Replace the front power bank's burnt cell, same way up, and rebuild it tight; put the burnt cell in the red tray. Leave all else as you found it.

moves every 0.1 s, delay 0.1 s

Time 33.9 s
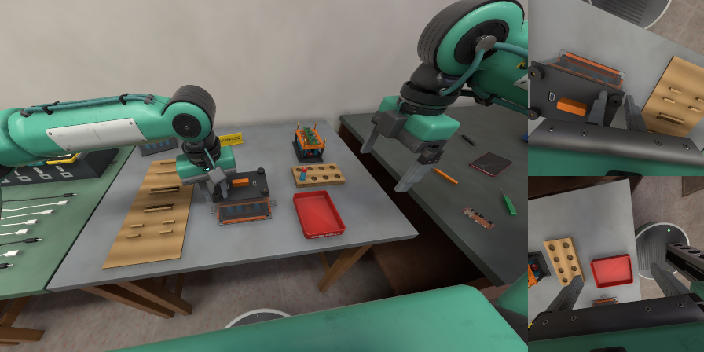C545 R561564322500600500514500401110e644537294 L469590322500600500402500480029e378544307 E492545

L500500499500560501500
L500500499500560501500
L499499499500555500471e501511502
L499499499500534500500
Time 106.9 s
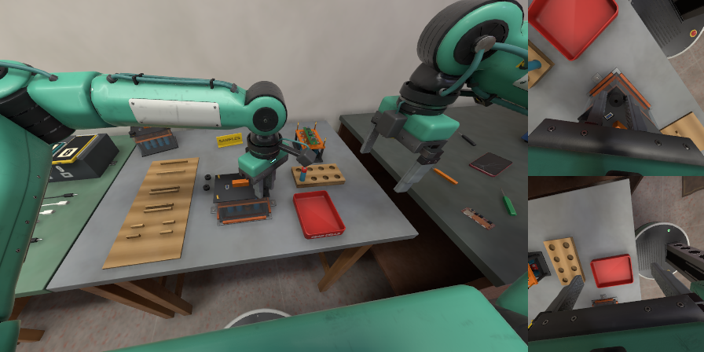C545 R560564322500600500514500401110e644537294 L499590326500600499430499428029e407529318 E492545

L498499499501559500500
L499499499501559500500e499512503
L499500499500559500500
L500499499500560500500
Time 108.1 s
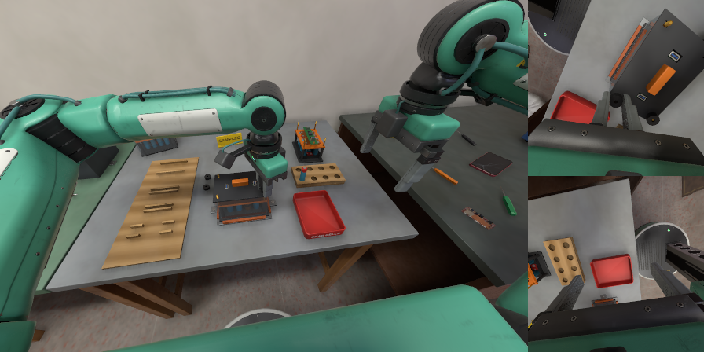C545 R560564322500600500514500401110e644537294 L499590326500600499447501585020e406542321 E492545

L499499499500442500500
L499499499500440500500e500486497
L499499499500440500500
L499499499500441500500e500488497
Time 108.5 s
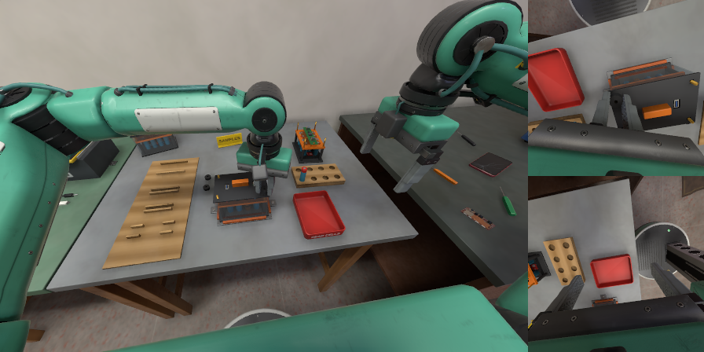C545 R560564322500600500514500401110e644537294 L499590326500600500401500516020e406537320 E492545

L499499499500440499500e501486496
L499499499500440499500
L499499499500440500500e500484495
L499499499500441500500
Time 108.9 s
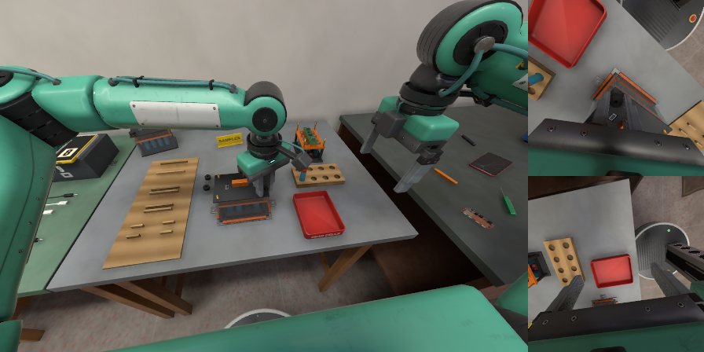C545 R560564322500600500514500401110e644537294 L499590326500600499426500433020e406531318 E492545

L499499499500440500500e501482494
L499499499500441499500
L499499499500440500500
L499499499500440500500e504481493
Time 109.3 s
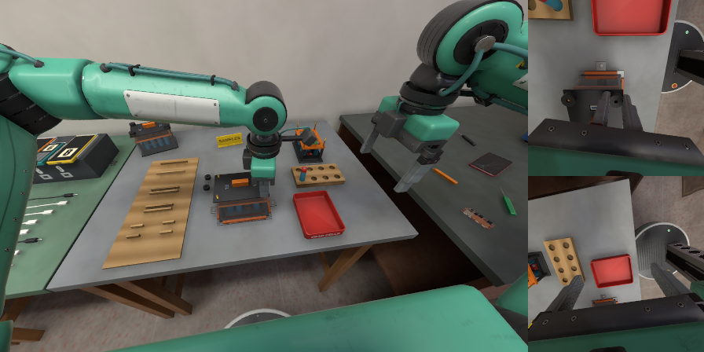C545 R560564322500600500514500401110e644537294 L499590326500600499506499400020e407523316 E492545

L499499499500440500500
L499499499500440500500e505480492
L499499499500440499500
L499499499500441500500e507479490
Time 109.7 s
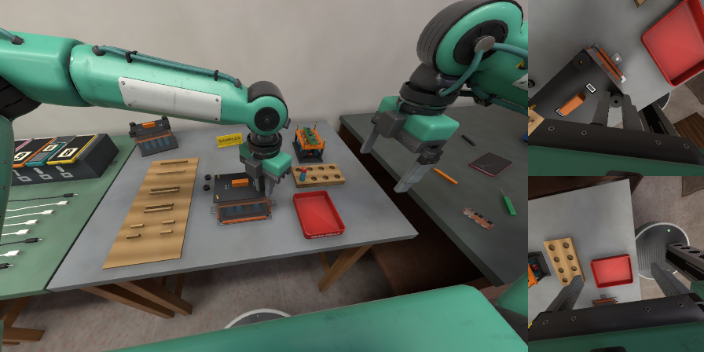C545 R560564322500600500514500401110e644537294 L499590326500600499583500444020e409515312 E492545

L499499499500441500500
L499498499500441500500e509477488
L499497499500441500500
L500497498501440500500e512475486
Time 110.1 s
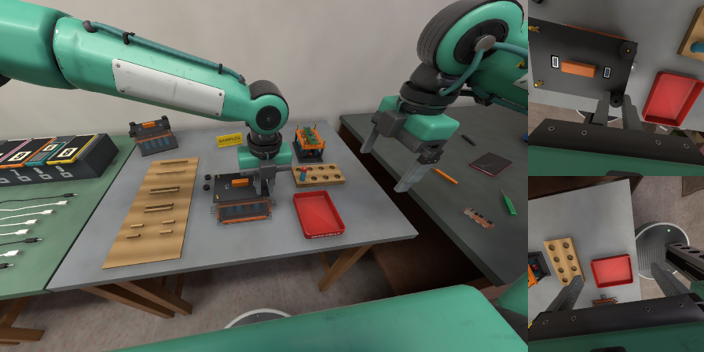C545 R560564322500600500514500401110e644537294 L499589326500600499596500529020e412505308 E492545

L500498498501441500500
L499498498500445499500e514477485
L499498499500465499500
L499498499500488500500
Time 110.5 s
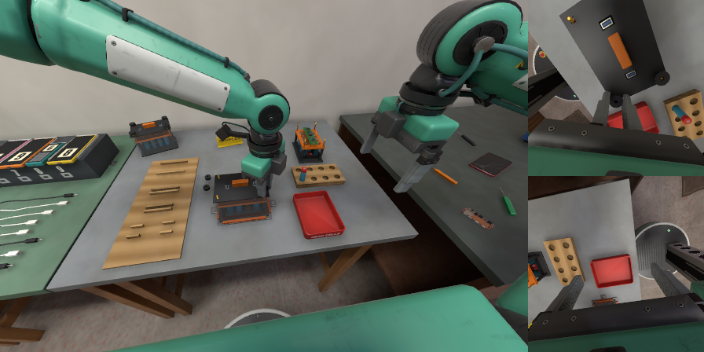C545 R560564322500600500514500401110e644537294 L499589326500600500543500590020e418495301 E492545

hold
hold
L499493499501508500500
L500486500501516500500
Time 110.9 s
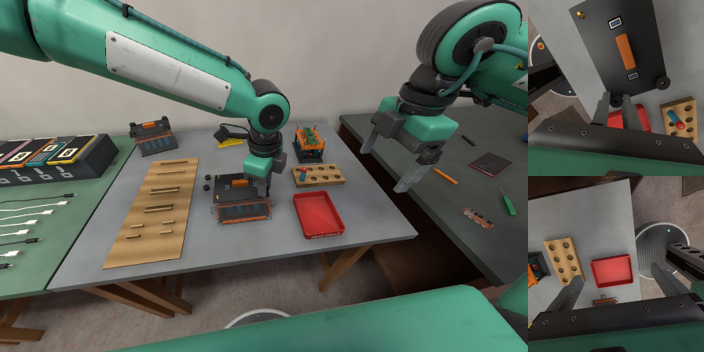C545 R560564322500600500514500401110e644537294 L499589326500600499541501591020e419493300 E492545

L502484505500524500500
L505488512500530500500
L511496524500538500500e505524520
L517501535500545500500e513531525
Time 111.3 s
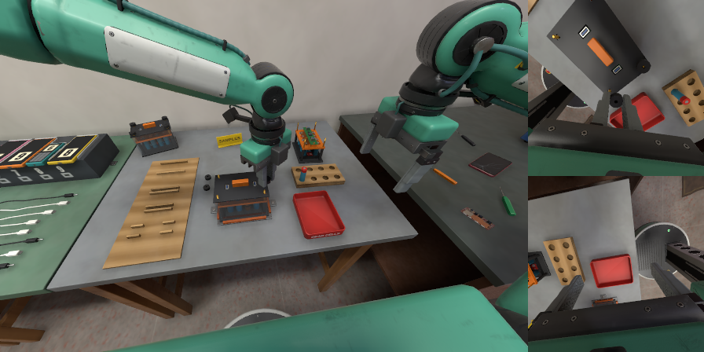C545 R560564322500600500514500401110e644537294 L501583331500600500573500568020e416497303 E492545

L520504540500549500500e518534527
L519506540501551500500e520535526
L516511534501551500500e518535522
L513518528501552500500e516535519
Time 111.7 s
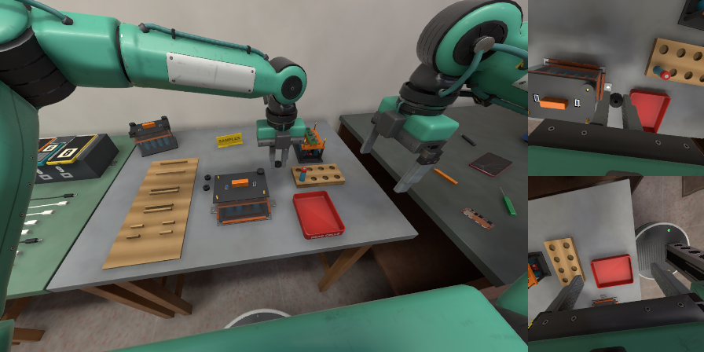C545 R560564322500600500514500401110e644537294 L509586348500600499600500501020e423511313 E492545

L508528518501552500500e510535517
L503537508501551500500e504534514
L500543502501551500500e501534512
L500544499501550500500e500535511
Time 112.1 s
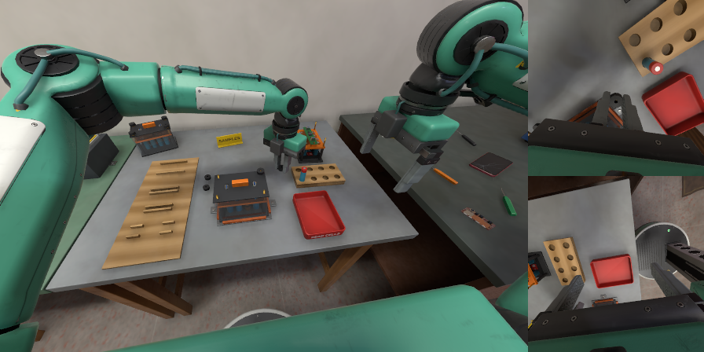C545 R560564322500600500514500401110e644536294 L512599355500600500572500430020e427526321 E492545

L500536498500541500500e501528508
L499527498500531500500
L499518499500522500500
L499511499501513500500
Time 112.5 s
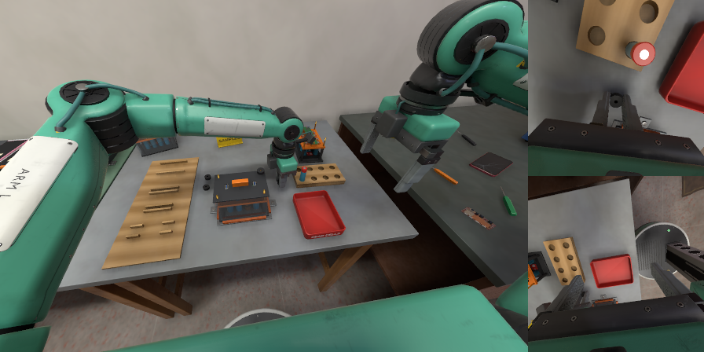C545 R560564322500600500514500401110e644537294 L513614354500600499523499403020e427538324 E492545

L499505499501506500500
L499501499500502500500
hold
hold
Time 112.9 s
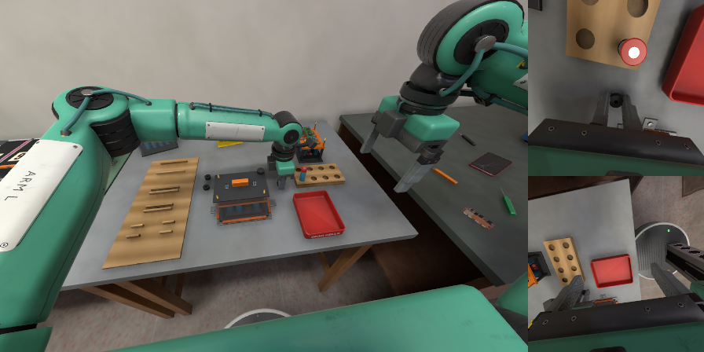C545 R560564322500600500514500401110e644537294 L513616355500600500514500401020e427540325 E492545

L499501499500500500514
hold
L499501499
hold
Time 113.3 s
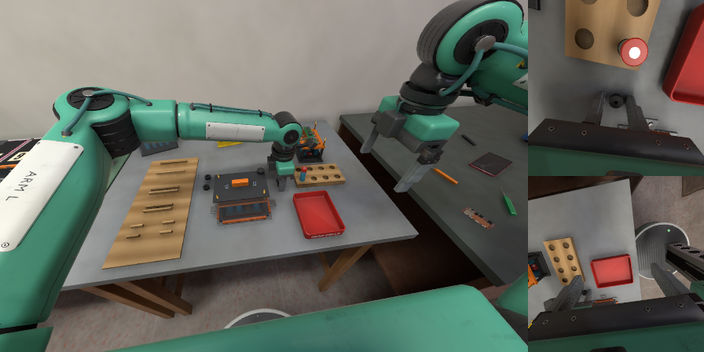C545 R560564322500600500514500401110e644537294 L513616355500600499514499401034e427540325 E492545

L499496499501504500500
L499491499500512500500
L499482499500524500500e499495499
L500472499500537500500e498492498
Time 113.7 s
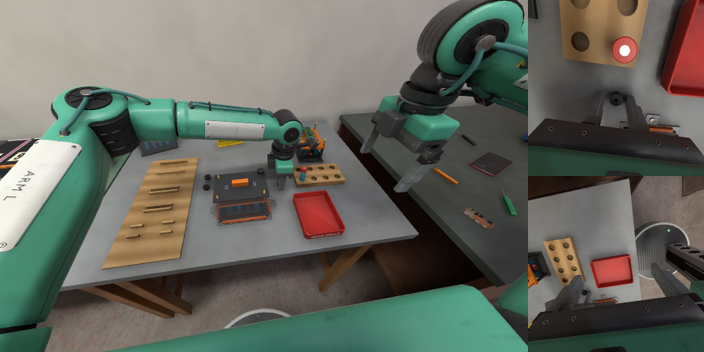C545 R560564322500600500514500401110e644537294 L513614355500600499501499400034e426540325 E492545

L499466498500545500500e498491498
L499464499500550500500e498493498
L499463499500552500500e499493498
L499463499500552500500e500493498
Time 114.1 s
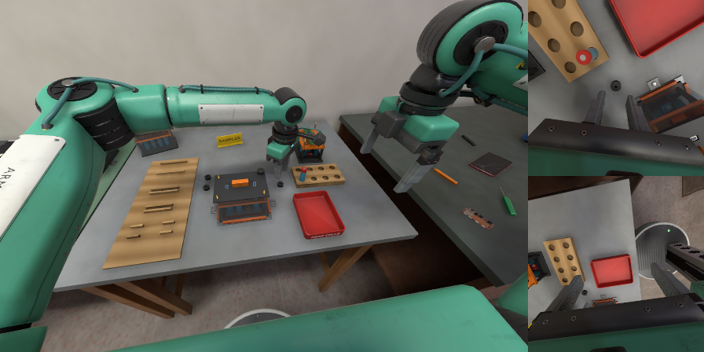C545 R560564322500600500514500401110e644537294 L513600355500600500437500422034e425536324 E492545

L497465497500553500500e498494498
L492471495501553500500e493496498
L486479491501553500500e486499498
L479488486500552500500e479504498
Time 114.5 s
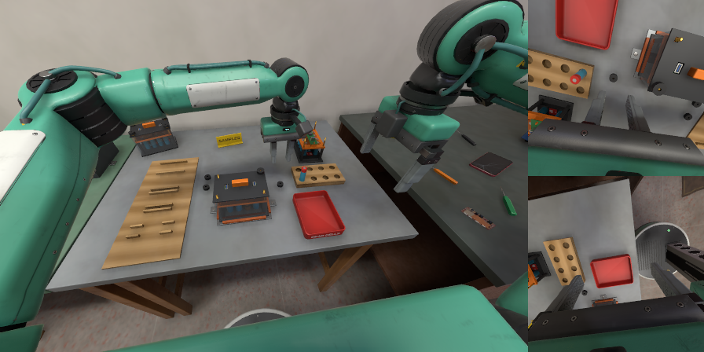C545 R560564322500600500514500401110e644537294 L510586354500600500400500491034e423533322 E492545

L473494482500551500500e473507497
L471497481500549500500e471509496
L475499484500540501500e476508496
L483499488500529500500e484507497
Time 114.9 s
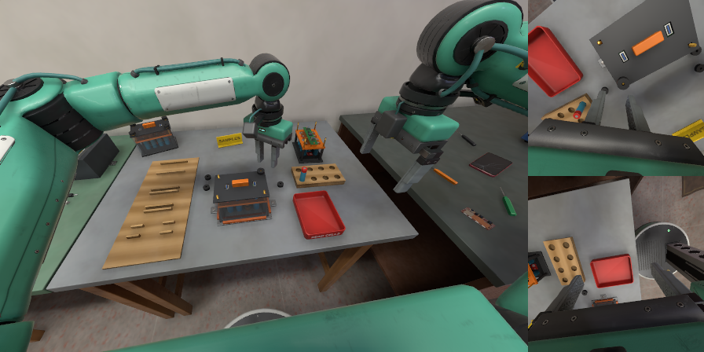C545 R560564322500600500514500401110e644537294 L500584347500600500420500560034e412535321 E492545

L490499493500517500500
hold
hold
L499499499500500500500
